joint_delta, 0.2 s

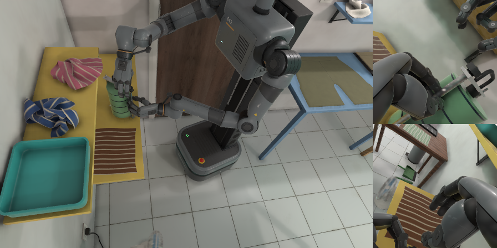R joints 40 35 -32 104 59 -74 -6, 599 -49 266, 3 4 -100, 54 84 4, 39, tips 17 19 124, 26 75 124, 6 75 124, -13 40 67. L joints 12 15 -45 92 105 21 4, 574 -90 147, 45 -89 0, -89 -45 -1, 3, tips 17 -36 123, 24 -55 124, 6 -56 124, -13 -57 120. Torso joints 717. Base. Camera 769 619 1026, -36 -45 -82, -88 45 14

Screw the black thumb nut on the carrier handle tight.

R499501501499494501508501t500500500i500501500m500501500r500499500 L511511504492488470534497t504473488i499515494m500506497r500504498 B500500500
